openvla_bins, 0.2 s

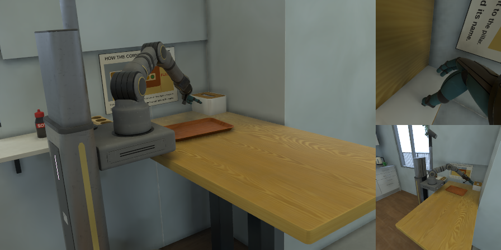R 39 -120 1958, 72 41 56, -59 -7 80, 66, tips 12 0 104, 18 78 105, 3 78 105. Base. Camera 414, -6 -96 -26

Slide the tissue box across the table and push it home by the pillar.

129 128 129 128 128 128 210 128 128 128 128 128 128 128 128 128 128 128 128
